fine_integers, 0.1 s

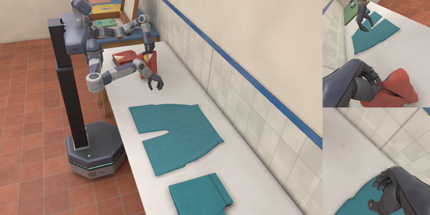R 437 -383 163, 0 0 -100, 100 10 0, 31, tips 15 24 124, 21 70 125, 4 70 125, -13 70 122, -27 72 110. L 504 19 233, 0 8 -100, 1 100 8, 0, tips 17 -45 122, 21 -59 125, 3 -55 124, -12 -52 122, -28 -54 109. Base. Camera -56 -1881 1226, 27 74 -62, 94 -33 1
43696,-38297,16313,-21074,-23260,-12,3131,1459,2367,12436,2109,6994,12549,395,7003,12524,-1268,7041,12153,-2706,7184,10954,50430,1927,23296,148,31360,1298,0,1681,-4451,12202,2055,-5896,12549,333,-5547,12436,-1240,-5195,12167,-2781,-5423,10882,0,0,0

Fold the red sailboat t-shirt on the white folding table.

43682,-38291,16319,-21077,-23262,-9,3161,1472,2343,12439,2107,7001,12547,398,7010,12521,-1263,7005,12147,-2700,7202,10954,50354,2269,24435,149,31393,766,25,1693,-5652,11651,2035,-4765,12103,383,-5118,12231,-1240,-5161,12164,-2781,-5323,10882,-15,-1,1
